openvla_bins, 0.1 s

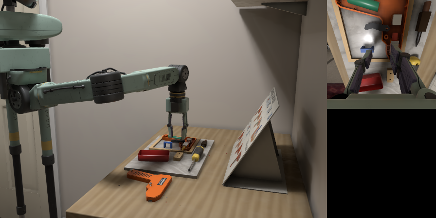R 57 100 1331, 1 98 21, 96 5 -29, 42. Camera 449, 0 -98 -21

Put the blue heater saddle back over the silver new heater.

120 131 130 128 128 128 102
